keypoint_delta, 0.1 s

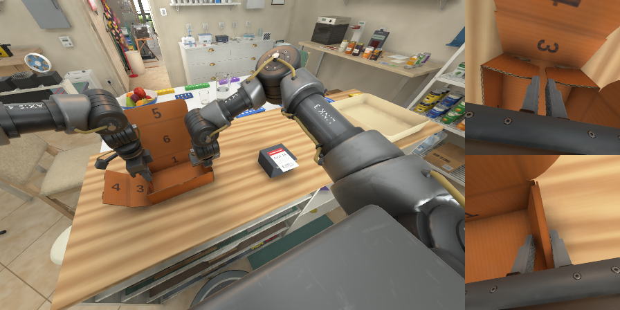R -125 506 454, -19 86 47, 90 -4 44, 25. L -317 473 349, 0 100 2, -43 -2 90, 11. Base. Head -24 46. Camera 548, 0 72 70, 100 0 0

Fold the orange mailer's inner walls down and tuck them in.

R509508509518503505500501495 L500510502498501501502500492 B500500500
